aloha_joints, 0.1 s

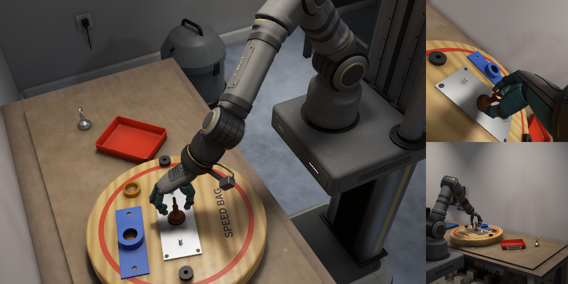R joints 2 26 29 103 -61 38 79, 542 140 973, 0 0 -100, 97 -24 0, 33, tips 13 16 104, 18 61 105, 3 61 105. Torso joints 567. Base. Camera 706 725 1752, -28 -65 -70, -91 42 -2
[0.043, 0.451, 0.509, 1.790, -1.058, 0.655, 1.386, 0.41, 0.013, 0.016, 0.104, 0.018, 0.061, 0.105, 0.003, 0.061, 0.105, 0.567, 0.000, 0.000, 0.000]

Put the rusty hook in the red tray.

[0.024, 0.460, 0.491, 1.800, -1.095, 0.643, 1.427, 0.36, 0.013, 0.020, 0.104, 0.018, 0.058, 0.105, 0.003, 0.059, 0.105, 0.567, 0.000, 0.000, 0.000]
